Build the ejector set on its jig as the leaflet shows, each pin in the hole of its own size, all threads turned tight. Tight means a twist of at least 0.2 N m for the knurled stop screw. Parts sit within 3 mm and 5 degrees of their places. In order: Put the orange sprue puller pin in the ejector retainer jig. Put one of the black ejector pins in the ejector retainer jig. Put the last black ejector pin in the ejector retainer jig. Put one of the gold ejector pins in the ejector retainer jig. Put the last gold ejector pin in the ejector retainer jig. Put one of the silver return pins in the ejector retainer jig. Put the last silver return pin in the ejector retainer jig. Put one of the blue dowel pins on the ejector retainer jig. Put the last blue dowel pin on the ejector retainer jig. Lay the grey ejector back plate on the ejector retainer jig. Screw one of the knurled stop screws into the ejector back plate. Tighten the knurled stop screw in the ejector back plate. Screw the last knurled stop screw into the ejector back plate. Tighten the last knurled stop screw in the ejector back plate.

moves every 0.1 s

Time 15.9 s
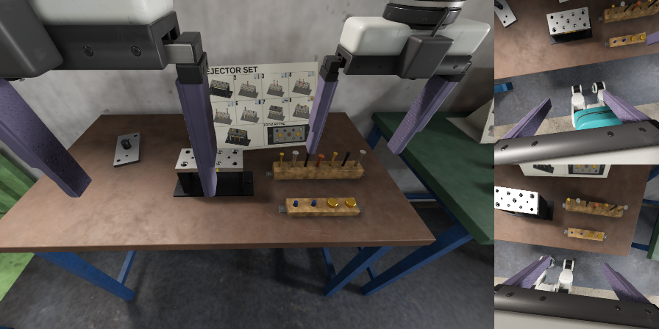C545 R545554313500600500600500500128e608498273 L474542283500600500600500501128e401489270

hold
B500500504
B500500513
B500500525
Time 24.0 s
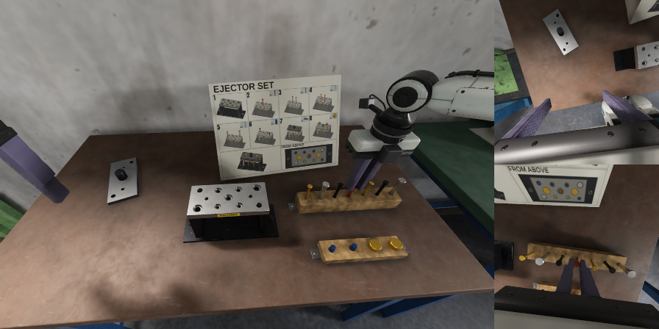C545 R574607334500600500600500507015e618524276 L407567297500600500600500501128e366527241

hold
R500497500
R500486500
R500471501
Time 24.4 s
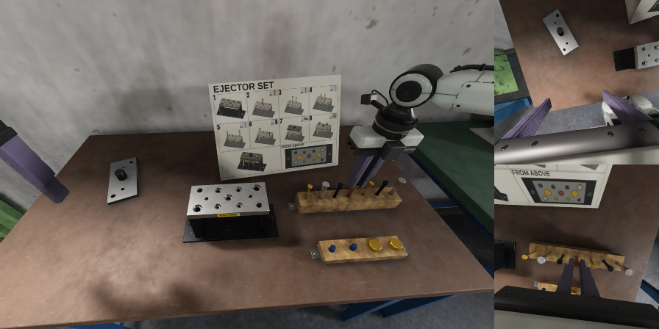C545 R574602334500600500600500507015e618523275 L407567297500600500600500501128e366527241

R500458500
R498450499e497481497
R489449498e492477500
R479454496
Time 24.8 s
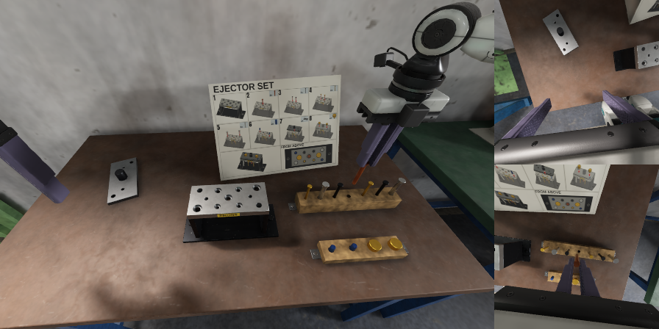C545 R572584334499600500600501507015e617515274 L407567297500600500600500501128e366527241

R466466493
R455478492
R449489491
R447497490e473488517
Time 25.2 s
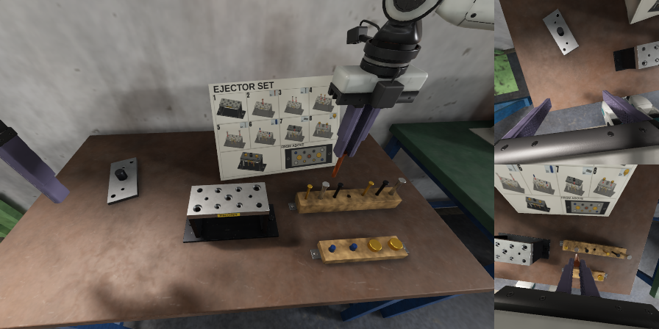C545 R551573330500600500600500507015e608509279 L407567297500600500600500501128e366527241

R447501490e470488517
R447500490e469491516
R447500490e466493516
R447500490e464494515
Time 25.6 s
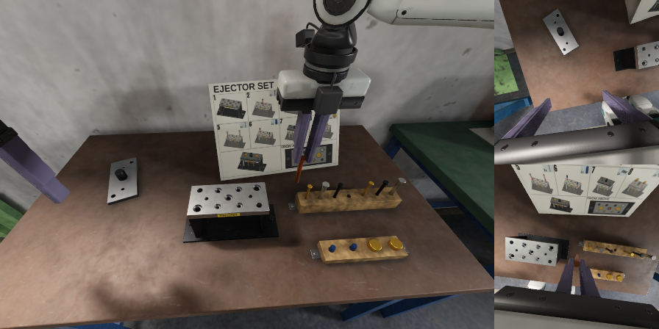C545 R530573326500600500600500507015e594504287 L407568297500600500600500501128e366527241

R447500490e461495514
R447500490e459495512
R447500490e458496510
R449500490e458498508
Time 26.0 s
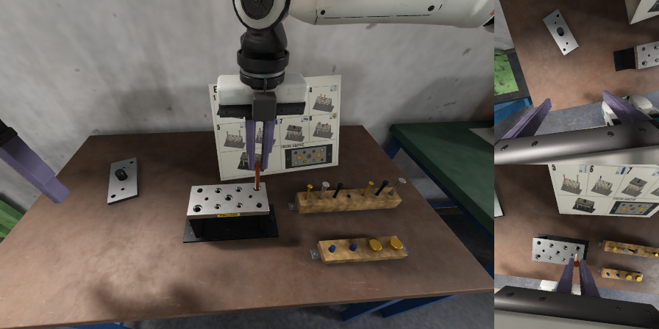C545 R506573322500600500600500507015e575502292 L407567297500600500600500501128e366527241

R456503491e462500505
R465505493
R478508496
R490509499
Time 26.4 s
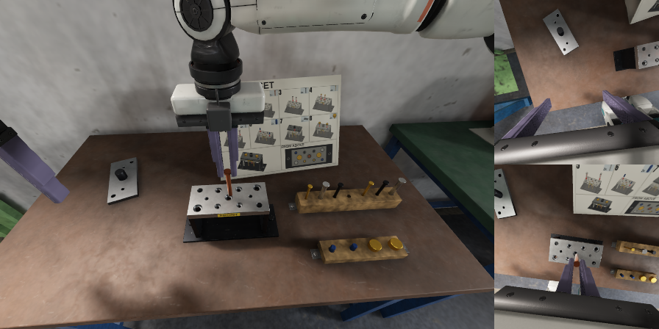C545 R491575318500600500600500507015e562503294 L407567297500600500600500501128e366527241

R497506500
hold
hold
hold
hold
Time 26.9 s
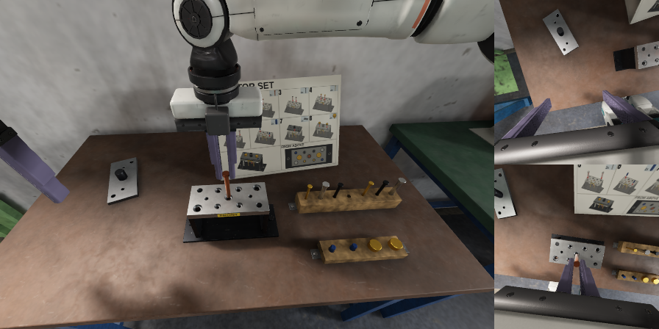C545 R490577318500600500600500507015e561504294 L407567297500600500600500501128e366527241

R500505501
R500513501
R500521500
R500526500
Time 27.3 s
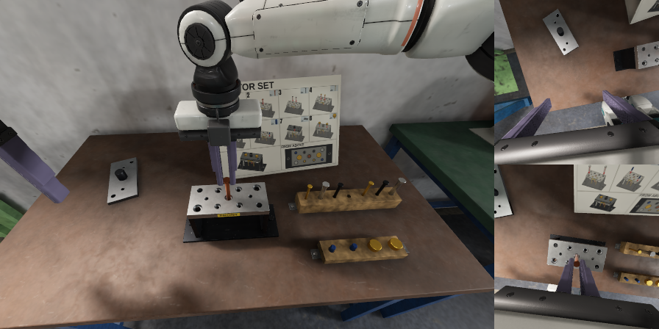C545 R490583319500600500600500507015e561506296 L407567297500600500600500501128e366527241

R500530500
R500532500e496512505
R500525500
R500515500
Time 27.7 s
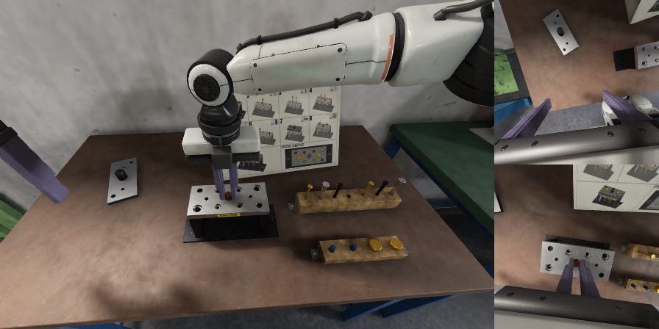C545 R490595319500600500600500507015e560512298 L407567297500600500600500501128e366527241

R500507500
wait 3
R500499500500500500515
hold
hold
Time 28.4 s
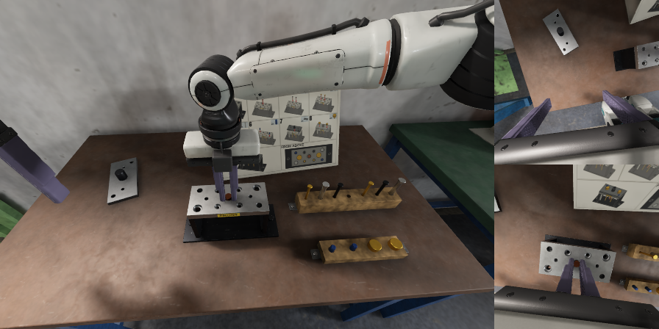C545 R490597319500600500600500507015e560512298 L407567297500600500600500501128e366527241

hold
hold
hold
R504495500
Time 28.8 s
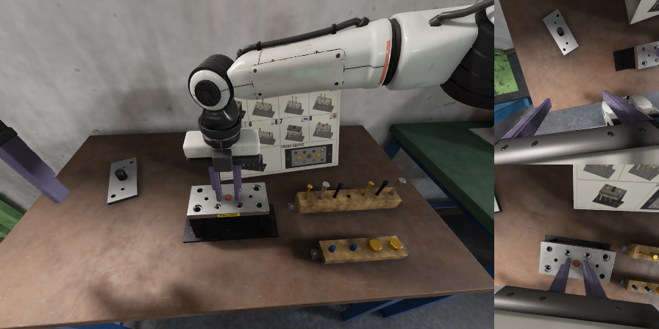C545 R490596319500600500600500507030e560512298 L407568297500600500600500501128e366527241

R511487502
R523486505
R539493508e534494495
R550499510e541496493
